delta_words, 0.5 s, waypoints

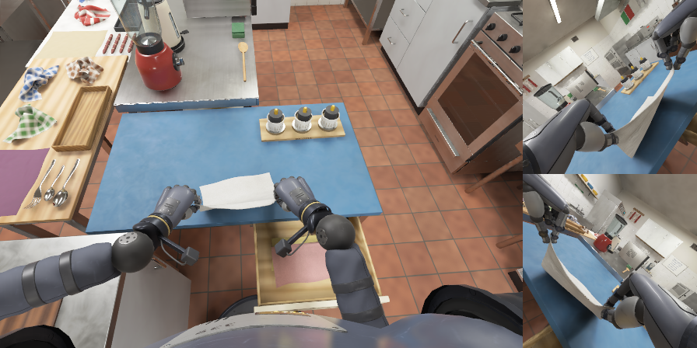R 46 604 302, -19 92 35, -45 -40 80, 0, tips 15 37 126, 17 51 125, 7 45 63, -10 43 56, -22 42 51. L -172 603 283, 12 91 39, -28 41 -87, 0, tips 15 -38 126, 16 -53 126, 6 -45 63, -10 -43 56, -22 -42 51. Base. Head -5 58. Camera 1610, 0 85 53, 100 0 0

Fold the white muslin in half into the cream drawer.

R right 30 up 50 away 10 tipnear 9 ccw 1 tipright 5t501514495i502488496m500500500r500500500l501499501 L right 30 up 50 away 10 tipnear 10 cw 4 tipleft 3t501485496i502513496m500500500r500500500l500500500 B499500500 E502498
